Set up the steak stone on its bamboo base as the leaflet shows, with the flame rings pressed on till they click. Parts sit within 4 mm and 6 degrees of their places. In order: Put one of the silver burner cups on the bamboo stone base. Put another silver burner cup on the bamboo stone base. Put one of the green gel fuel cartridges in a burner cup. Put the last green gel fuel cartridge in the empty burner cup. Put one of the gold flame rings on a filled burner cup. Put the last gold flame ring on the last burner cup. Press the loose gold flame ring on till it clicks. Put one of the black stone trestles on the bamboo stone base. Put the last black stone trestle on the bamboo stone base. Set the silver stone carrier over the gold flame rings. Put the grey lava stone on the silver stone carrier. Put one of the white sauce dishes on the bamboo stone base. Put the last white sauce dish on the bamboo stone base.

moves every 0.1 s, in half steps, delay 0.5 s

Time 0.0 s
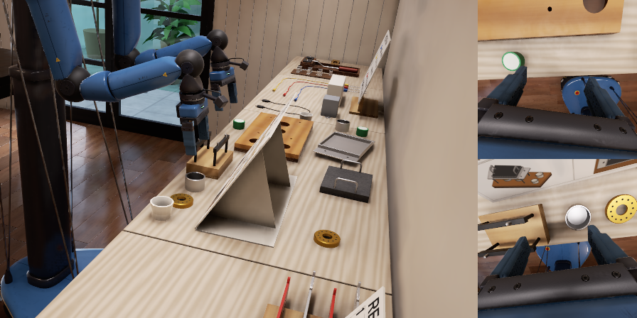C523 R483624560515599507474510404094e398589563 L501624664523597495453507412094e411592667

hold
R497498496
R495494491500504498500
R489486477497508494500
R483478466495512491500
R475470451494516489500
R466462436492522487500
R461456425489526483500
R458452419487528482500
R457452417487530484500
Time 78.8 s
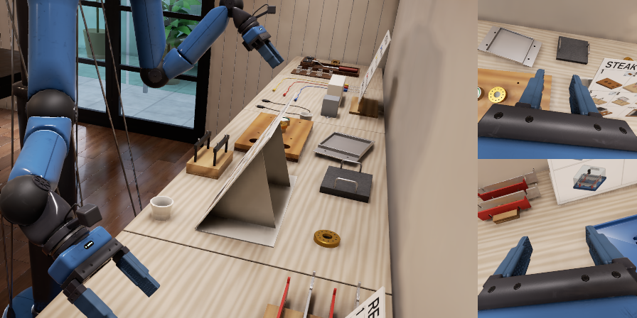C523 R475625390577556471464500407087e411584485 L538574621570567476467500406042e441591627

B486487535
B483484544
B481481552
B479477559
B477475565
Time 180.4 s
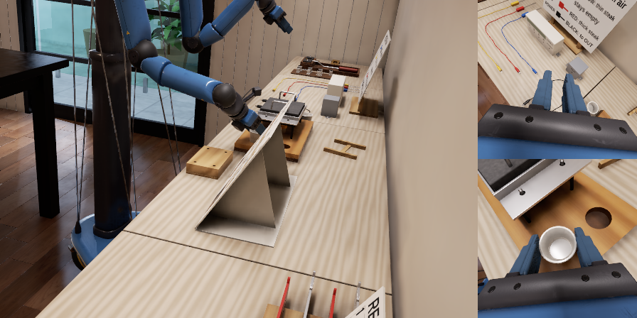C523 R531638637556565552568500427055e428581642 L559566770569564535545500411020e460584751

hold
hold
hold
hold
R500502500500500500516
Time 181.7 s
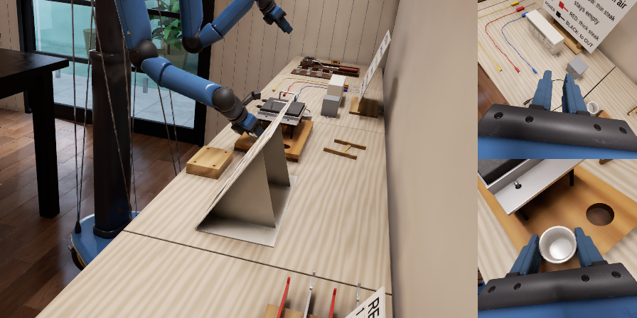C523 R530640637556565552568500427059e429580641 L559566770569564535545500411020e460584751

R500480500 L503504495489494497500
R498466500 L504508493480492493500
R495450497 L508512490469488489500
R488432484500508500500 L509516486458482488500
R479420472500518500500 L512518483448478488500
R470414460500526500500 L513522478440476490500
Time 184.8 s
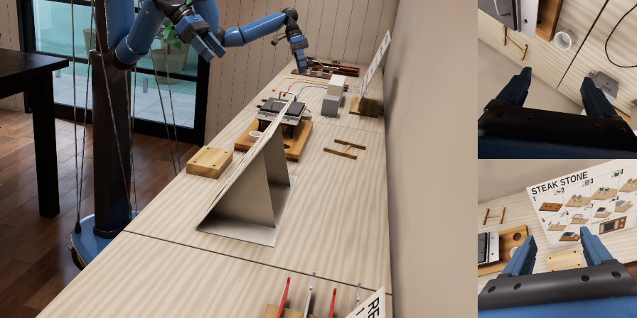C523 R491566586572564472464500407071e411584646 L576602739529584454501548588080e485577756

L511538479499444548500
L513540478501444547500
L511542479504448542500
L509542479507452535500
L508540482507462529500
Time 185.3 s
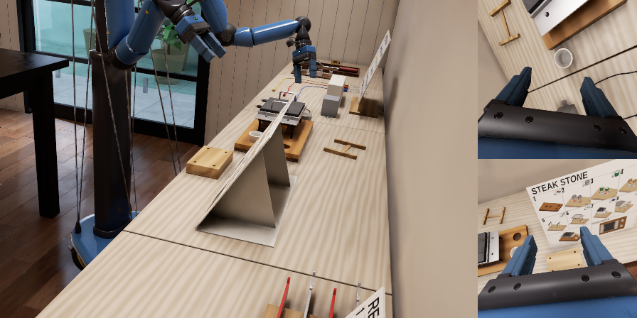C523 R491566586572564472464500407071e411584646 L580612733509588454432539562080e496573754

L505538486507472521500
L502530491505484511500
L501518494503492503500
L500508498
hold
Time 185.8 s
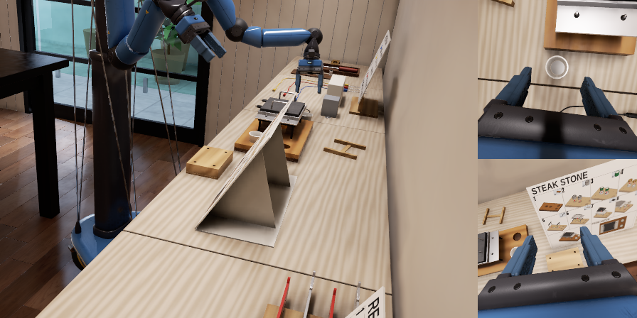C523 R491566586572564472464500407071e411584646 L583623727496591458404508526080e506566751

hold
hold
L501504498
L501512496
L500522492498502500500
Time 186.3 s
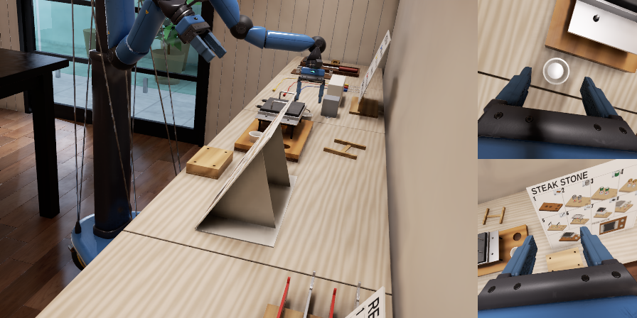C523 R491566586572564472464500407071e411584646 L583629725494592460401500515080e508565750

L497530488
L499536486
L499540486
L497536488
L498530490
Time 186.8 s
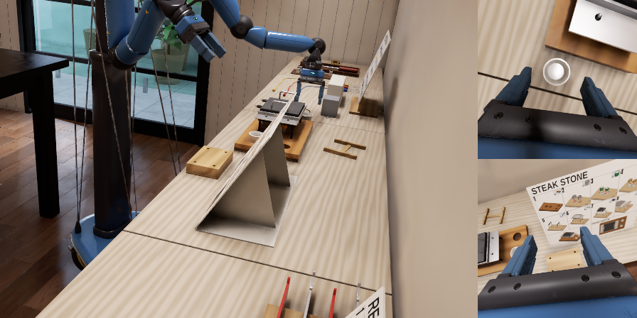C523 R491566586572564472464500407071e411584646 L583632724493591460401500516080e508564750

L498524492
L499518494
L499512496
L499506496
L500502498
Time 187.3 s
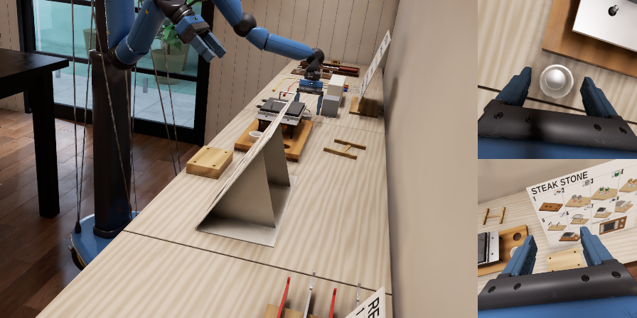C523 R491566586572564472464500407071e411584646 L583642721493591459401500516080e511561748

hold
hold
L500500500500500500460
L500500500500500500460
L500500500500500500460
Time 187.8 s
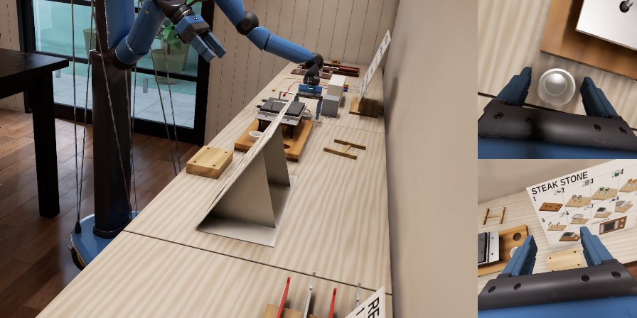C523 R491566586572564472464500407071e411584646 L583645720493591460401500516080e513560747

hold
L500500500500500500460
L500498500500500500460
L500498500500500500490
L498500500500500500490
L498500500500500500490
hold
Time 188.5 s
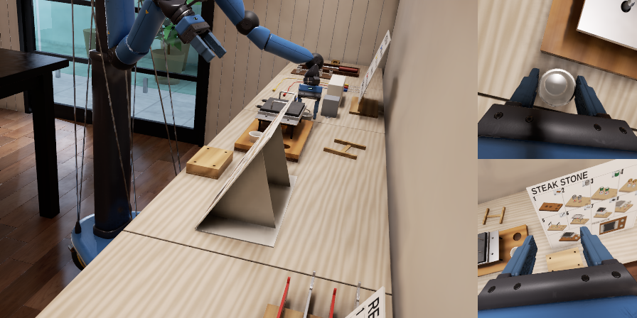C523 R491566586572564472464500407071e411584646 L583645720493591460401500516056e513560747

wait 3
L500492500
L500480500
L500464500
L498448500
L496430499500498500500
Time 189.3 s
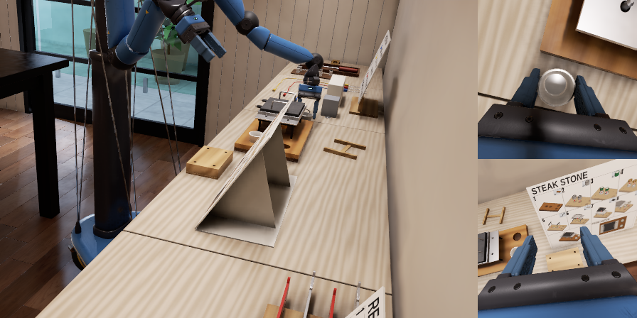C523 R491566586572564472464500407071e411584646 L582645720493591460401500516055e513560747

L493416496500496500500
L490408486498492500500
L488408476498490500500
L487418462500488502500
L489430447500486502500
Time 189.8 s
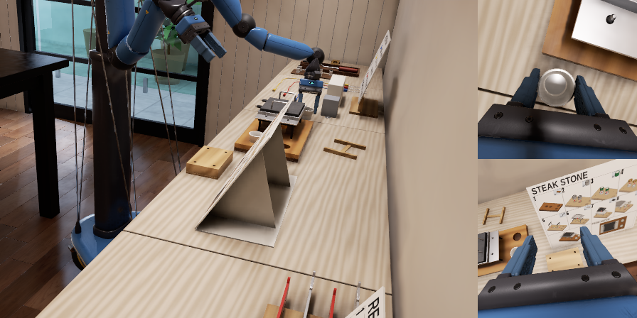C523 R491566586572564472464500407071e411584646 L583636720494591460401500516055e507565748

L490444426499484502500
L489454410498482500500
L488464400500482500500
L485472397500484500500
L483478397498484500500
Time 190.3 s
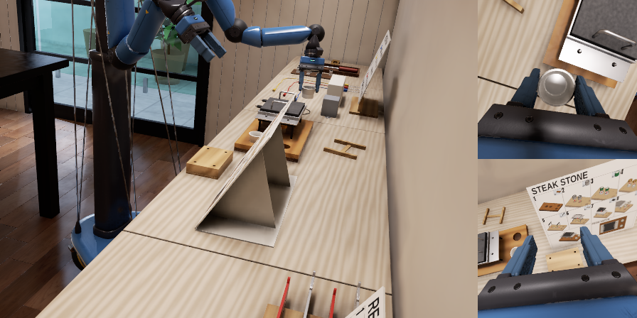C523 R491566586572564472464500407071e411584646 L580612713498591460400500507055e502568745

L481484397498486499500
L477490396500488498500
L475494397500488500500
L471498398500488500500
L466504401500488500500
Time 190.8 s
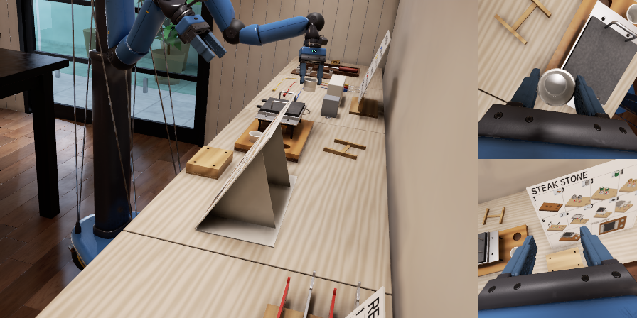C523 R491566586572564472464500407071e411584646 L577602687504591460400500490055e500568734

L460512403498488500500
L459520405498490500500
L456532412500492498500
L456546420500494498500
L457562434500494500500
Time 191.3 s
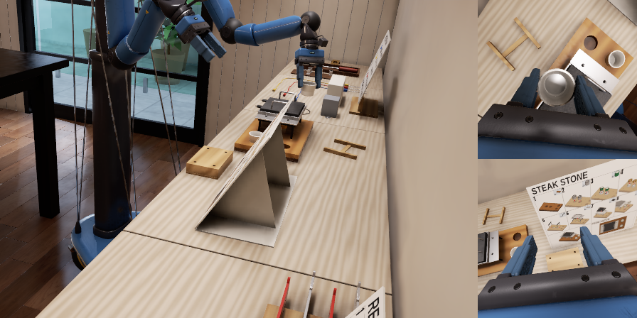C523 R491566586572564472464500407071e411584646 L570601659509591461402500478055e498566721

L463572447
L473578463
L482580476498498499500
L489572488
L493558498500500500500
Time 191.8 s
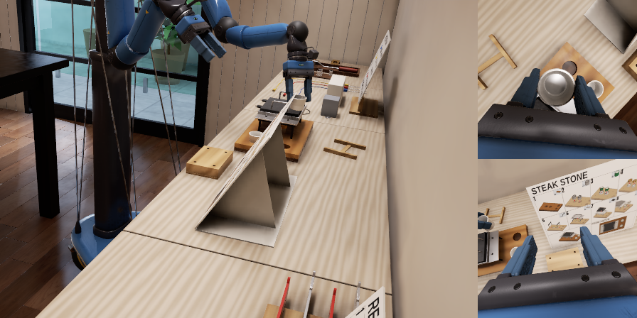C523 R491566586572564472464500407071e411584646 L558610635512591461405500470055e492564711

L498538500
L500522500
hold
L499502502
hold
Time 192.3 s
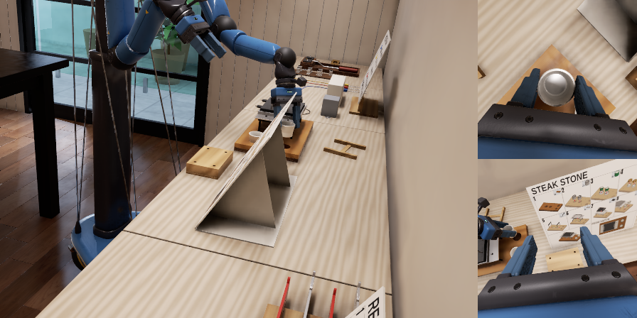C523 R491566586572564472464500407071e411584646 L553630627513591461405500468055e492562707

L500500502
hold
hold
L500502500
L500506500
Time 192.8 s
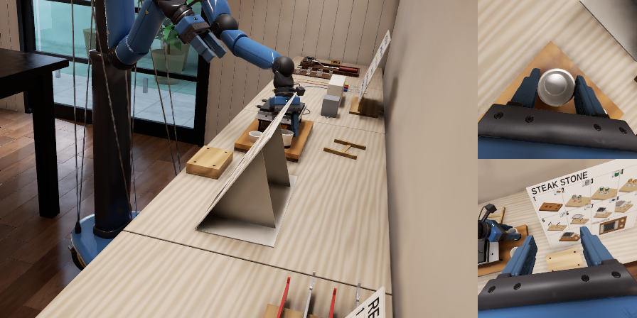C523 R491566586572564472464500407071e411584646 L552635626513591461405500468055e492561706

L500508502
L500510502
L500510500
L500508500
L500508500
L500508500
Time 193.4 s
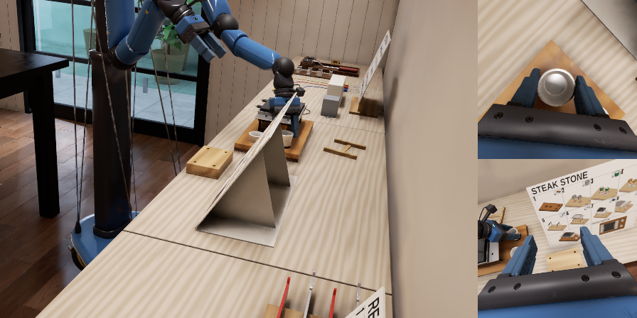C523 R491566586572564472464500407071e411584646 L553636627513591461405500468055e493561706

L500508500
L500508500
L498510500
L498508500
L500504500
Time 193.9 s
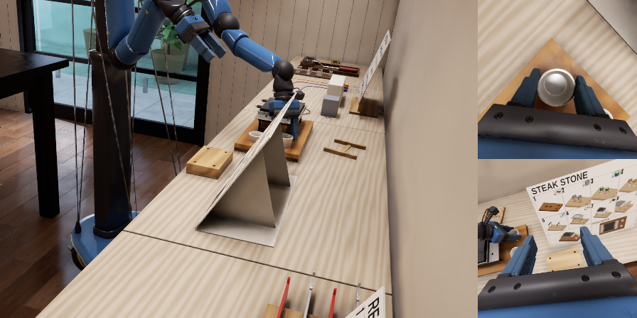C523 R491566586572564472464500407071e411584646 L553639627513591461405500469055e494559705

hold
hold
hold
hold
L500502500500500500515
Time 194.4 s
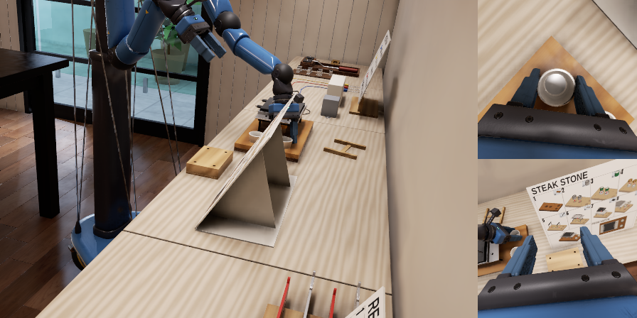C523 R491566586572564472464500407071e411584646 L553641627513591461405500468055e494558704

hold
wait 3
L500498500
hold
hold
hold
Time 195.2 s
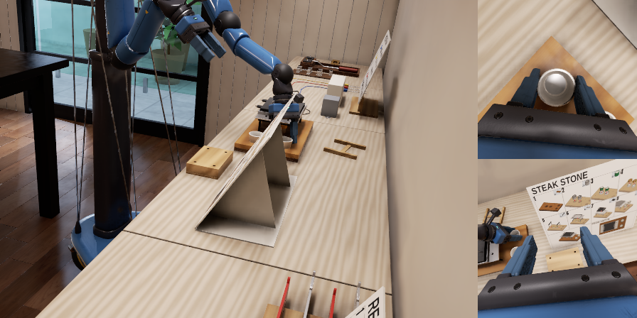C523 R491566586572564472464500407071e411584646 L553641627513591461405500468070e494558704

L500492500
L500482500
L500466502
L497452505500500500523
L492432510
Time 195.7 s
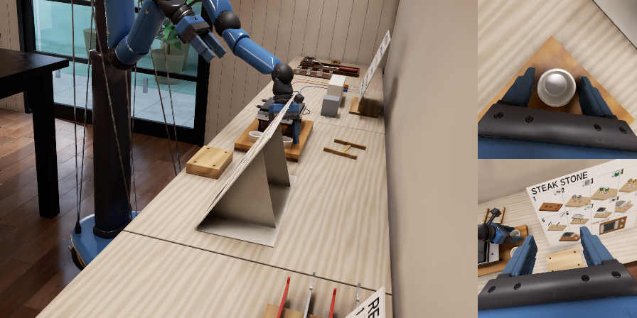C523 R491566586572564472464500407071e411584646 L552641627513591461405500468070e494558704

L482422519
L476418528
L472424536
L472440536
L475460531
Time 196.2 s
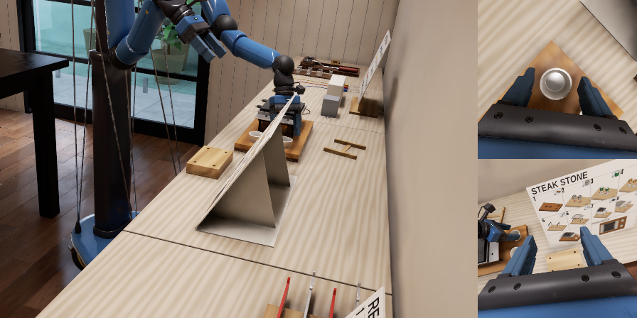C523 R491566586572564473464500407071e411584646 L552630628513591461405500468070e490564708

L481480523
L487494515
L493500506
hold
hold
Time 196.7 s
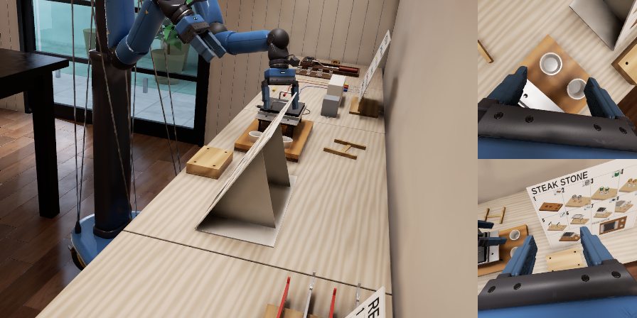C523 R491566586572564472464500407071e411584646 L544611637513591461405500468093e483571717

hold
L494488508
L487474515
L483460523
L478450528
L475442531
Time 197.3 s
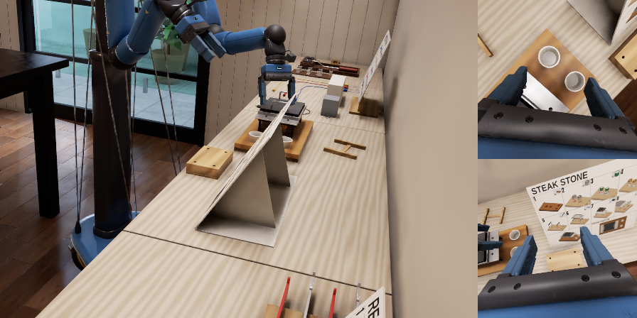C523 R491566586572564472464500407071e411584646 L543611638513591461405500468093e482573718

L473438531
L473440531
L476446530
L481458523
L485470516
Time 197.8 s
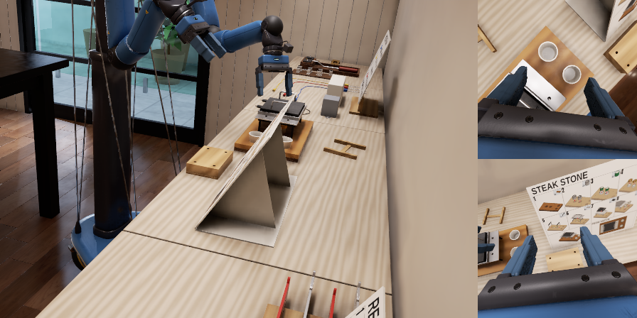C523 R491566586572564472464500407071e411584646 L539602644513591461405500468093e479575722

L492484508
hold
hold
hold
hold
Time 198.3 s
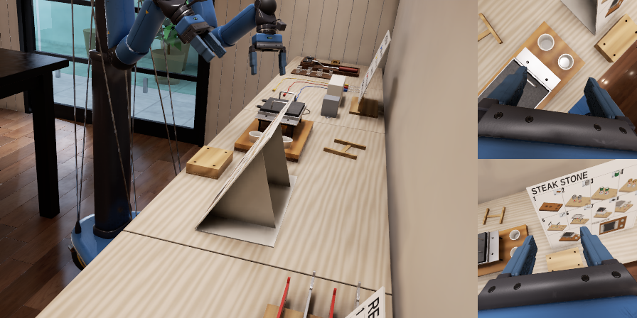C523 R491566586572564472464500407071e411584646 L532587651513591461405500468093e477576723

hold
hold
hold
hold
hold
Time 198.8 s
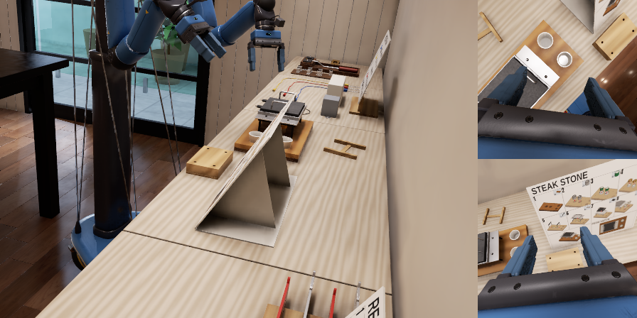C523 R491566586572564472464500407071e411584646 L532586652513591461405500468093e477576723

hold
hold
hold
hold
hold
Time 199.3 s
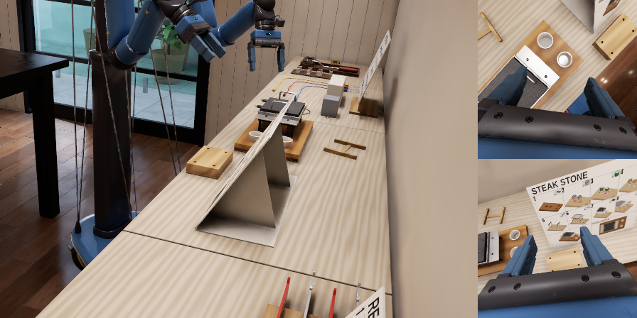C523 R491566586572564472464500407071e411584646 L532586652513591461405500468093e478576723

done
